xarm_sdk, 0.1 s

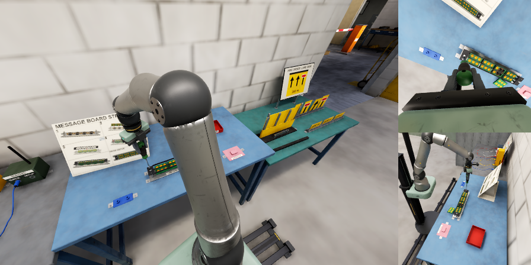R 519 50 228, 1 -1 -100, 34 -94 1, 31. Base. Camera 1 100 714, 61 -44 -66, -59 -81 0
arm.set_servo_cartesian([519.0, 49.5, 228.2, 179.5, -0.2, 19.9])
arm.set_gripper_position(240)
base.move(0.0, 0.0, 0.0)

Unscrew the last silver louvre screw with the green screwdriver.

arm.set_servo_cartesian([519.0, 49.5, 217.2, 179.5, -0.2, 21.9])
arm.set_gripper_position(167)
base.move(0.1, 0.1, 0.0)
